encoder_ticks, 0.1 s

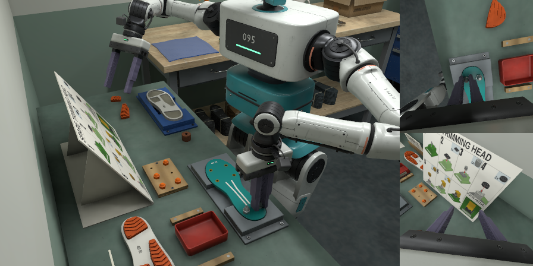R joints 46 88 -33 134 -98 69 28, 437 -301 193, 54 19 -82, 34 -94 0, 76. L joints 63 66 -71 128 -102 92 136, 349 267 43, 0 0 -100, 97 -24 0, 16. Torso joints 380. Base. Camera 873 688 702, -51 -65 -55, -78 62 -1
2571,3044,1667,3572,929,2832,2363,76,2767,2797,1241,3502,890,3097,3598,16,380,0,0,2048

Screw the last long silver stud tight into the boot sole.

2571,3044,1668,3572,929,2833,2363,76,2778,2799,1229,3503,892,3092,3530,0,379,0,0,2048
